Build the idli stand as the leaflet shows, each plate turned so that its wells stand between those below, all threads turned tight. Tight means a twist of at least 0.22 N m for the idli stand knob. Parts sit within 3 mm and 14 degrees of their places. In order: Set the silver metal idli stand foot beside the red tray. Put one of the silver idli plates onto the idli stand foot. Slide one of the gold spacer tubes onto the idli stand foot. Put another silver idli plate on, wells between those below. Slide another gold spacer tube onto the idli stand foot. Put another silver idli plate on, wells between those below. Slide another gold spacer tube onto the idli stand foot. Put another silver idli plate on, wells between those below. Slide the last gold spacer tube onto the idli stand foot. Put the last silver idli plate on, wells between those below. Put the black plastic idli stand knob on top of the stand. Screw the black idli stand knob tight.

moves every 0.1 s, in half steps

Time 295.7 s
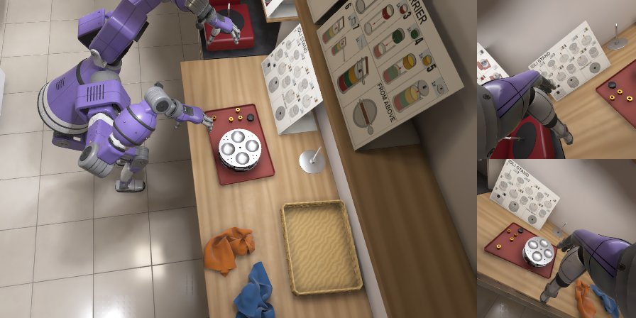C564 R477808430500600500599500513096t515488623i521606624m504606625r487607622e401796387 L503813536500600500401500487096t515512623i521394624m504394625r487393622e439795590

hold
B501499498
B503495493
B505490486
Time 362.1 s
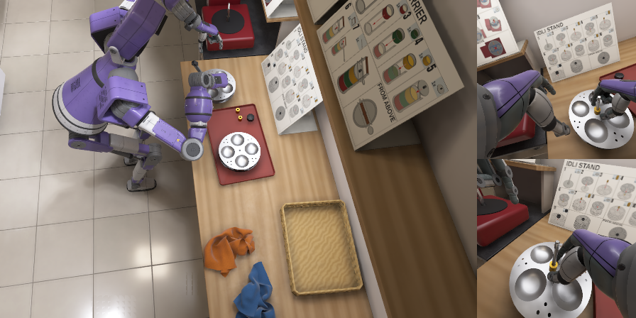C564 R498870526488590542596500527017t515524625i515570626m506544572r490540566e473859431 L490844553508596473404500473052t515499624i515408625m506456574r490460566e425812624

R515464448t500484500i500516500m500500502 L505502488500502500500
R518466432t500482500i500517500 L511508475
R523482414497504500500t500486500i500513500 L520516449500504500500
R526498401496506499500e452468417 L530522424500506500500e568494453
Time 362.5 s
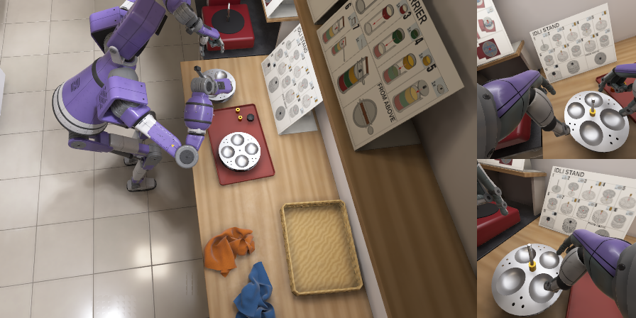C564 R502863512489591541597501525047t515504624i515589626m506544574r490540566e468853419 L493845547507596473403500475052t515499624i515408625m506456574r490460566e431812621

R527506397494506498500e443464415 L535524412500506500500e576494441
R527506394494508498500 L538526409500508500500e575500433
R527506394496508499500 L536526410500508500500e569504430
R526506391494508500500 L535528409500508500500e565506426
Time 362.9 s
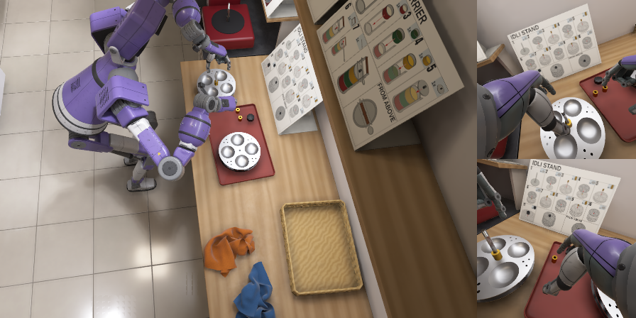C564 R508865489492592538598500520052t515501624i515592625m506544574r490540566e454844401 L501851528505596473402499480052t515499624i515408625m506456574r490460566e447812607

R525506396494506500500 L535526409498506499500
R527504397496506499500 L536526410500506497500
R528506393496508499500 L536526410501508498500e546510421
R527506394496508499500 L535526412500508500500e539508420
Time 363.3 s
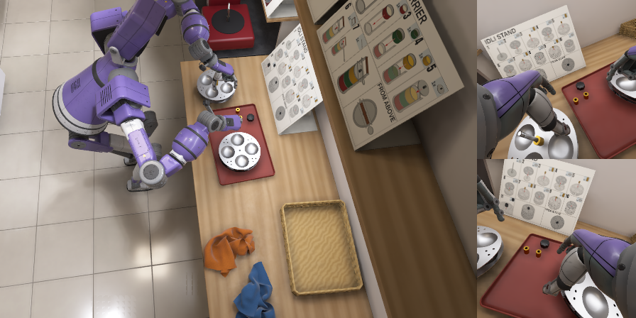C564 R514866465494594535599500515052t515501624i515592625m506544574r490540566e440833391 L508857508504596473401500485052t515499624i515408625m506456574r490460566e459814590

R527506397494506500500 L535526412498506499500e533512421
R527506394493506499500 L536526410498506499500e530520415
R525506396494508498500 L535524412498508499500e523516417
R527506394496508499500 L536526410498508499500
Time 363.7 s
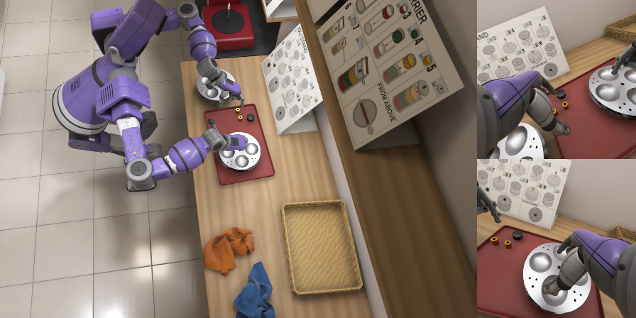C564 R520867442497595531600500510052t515501624i515592625m506544574r490540566e431822387 L516862488502596473400499491052t515499624i515408625m506456574r490460566e465817571

R528508395494508500500 L535526412500506497500
R527506400494508500500 L535524415500506497500
R520504417496506499500 L528520430498506499500
R513502441496504499500 L521514450498504499500
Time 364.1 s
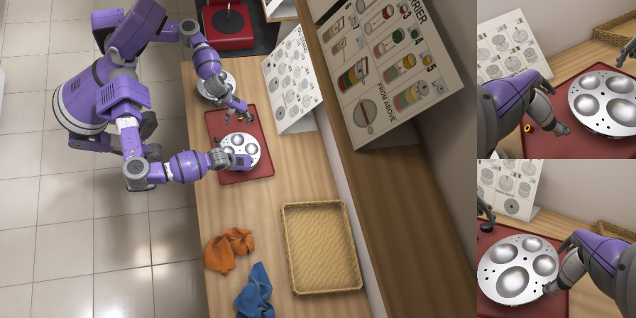C564 R525868421498596529600500505052t515501624i515592625m506544574r490540566e429820387 L523868470501596473400499496052t515499624i515408625m506456574r490460566e467822552

R507502470 L511506475
hold
L502500501
hold
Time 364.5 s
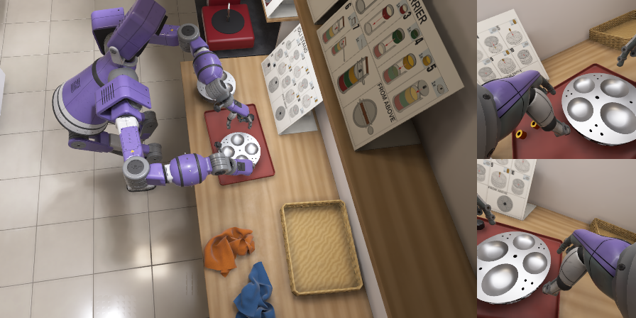C564 R526869417499596527600500504052t515501624i515592625m506544574r490540566e429820387 L524869467501596472400500496052t515499624i515408625m506456574r490460566e467823548

L502500501
hold
hold
hold
R499514502 L500514497e500500497
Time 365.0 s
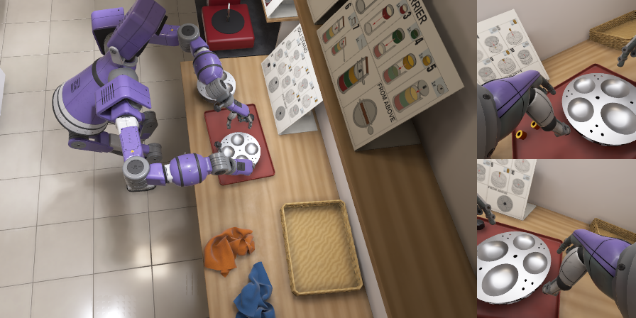C564 R526869417499596527600500504052t515501624i515592625m506544574r490540566e429820387 L524869467501596472400500496052t515499624i515408625m506456574r490460566e467823548

R500530503 L500530497
R502538504 L501538496
R500536506 L501536496
R499524510 L501524490e498528490
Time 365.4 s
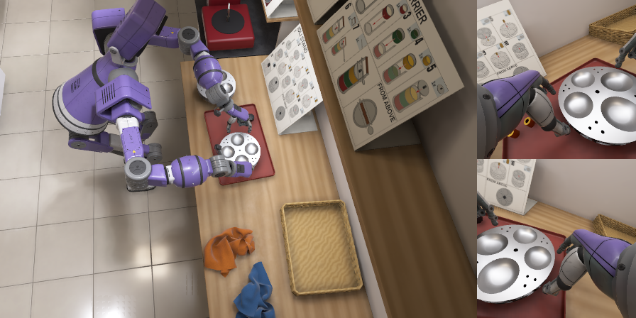C564 R526877418498596527600501504052t515501624i515592625m506544574r490540566e430821387 L524876466501596472400500496052t515499624i515408625m506456574r490460566e467826547

R498510514t500504500i500497500 L500512487t500496500i500503500e499524483
R500504513t500503500i500498500 L499504489t500498500i500502500r500500499e499512486
R499502510m500500499r500500499 L499502492t500498500i500502500m500500499
Rm500500501r500501500 Lt500498500i500502500m500500498
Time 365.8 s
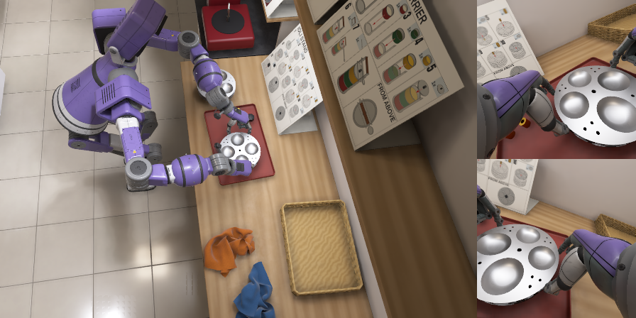C564 R526878420499596527600500504049t514503624i515591625m506544573r490540566e430822387 L524878464501596472400500496049t513497624i514410625m506456574r490460566e466829545

Rt501503500i500498500m500499500 Lt501497500r500500499
Rm500500499r500500499
Li501502500r500500499
R500496503t502503501i501497501 L500496497t502497500
R499480504 L499480502
R497464513 L494464510
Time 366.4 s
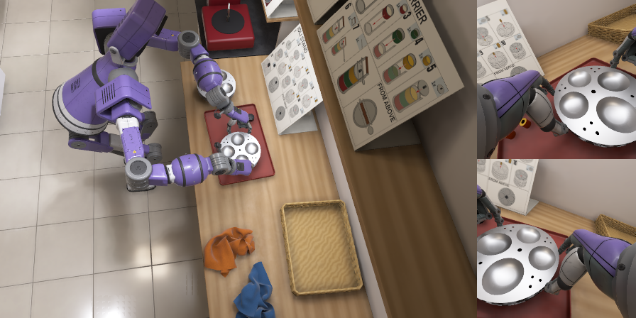C564 R526876421498596527600500504048t513504624i514590626m506544573r490540565e430821387 L524876464501596472400500496048t513496624i514410625m506456573r490460564e466829545

R490458536500498500500 L484458531500498500500i501503501
R485458561500496500500 L478458554500496500500
R480458580501494498500 L471458575500494500500e501472582
R475456594501492498500 L465458588500494500500e497472594
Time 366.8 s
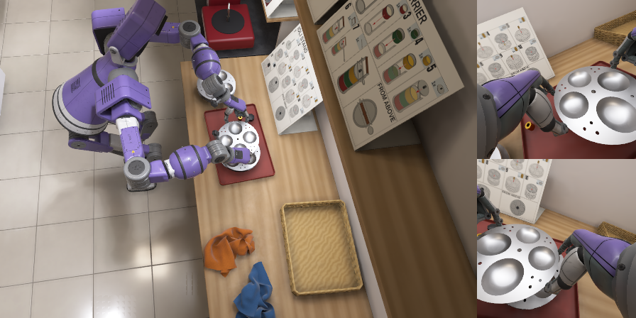C564 R523867432498596527600500506048t513504625i514590626m506544573r490540565e430821387 L520867475503596473400501493047t513496624i514410625m506456573r490460564e467824558

R474458599502492501500 L462458591499494502500e491474592
R476460597502492501500 L462458591500494503500e484476591
R476458597500492500500 L464458590502494501500e479478584
R474458599500492500500e561550528 L464458592502494501500e472478586
